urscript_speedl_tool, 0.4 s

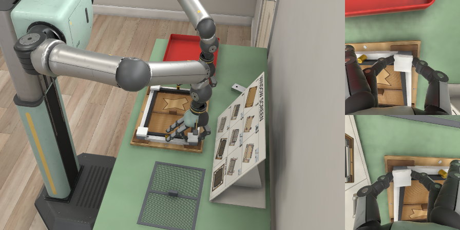R 76 1134 1049, -9 100 0, -100 -9 1, 35, tips 0 -28 145, 23 96 135, 0 24 146, -23 96 135. L 123 1134 1346, -9 100 3, 95 10 -30, 35, tips 0 28 144, 23 -96 135, 0 -24 146, -23 -96 135. Base. Camera 2025, 0 69 72, 100 0 0

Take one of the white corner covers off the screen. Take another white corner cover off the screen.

speedl(in_tool([0.000, 0.005, -0.021, -0.01, 0.00, 0.01]), a=5) # right
rq_move(214) # right
set_thumb([0.000, 0.004, 0.000]) # right
set_index([0.000, -0.019, 0.012]) # right
set_middle([0.000, 0.000, 0.000]) # right
set_ring([0.000, -0.019, 0.012]) # right
speedl(in_tool([-0.001, -0.002, -0.019, 0.00, -0.01, -0.03]), a=5) # left
rq_move(216) # left
set_thumb([0.000, -0.003, -0.001]) # left
set_index([0.000, 0.018, 0.011]) # left
set_middle([0.000, 0.003, 0.001]) # left
set_ring([0.000, 0.018, 0.011]) # left
set_base([0.000, 0.000, 0.000])
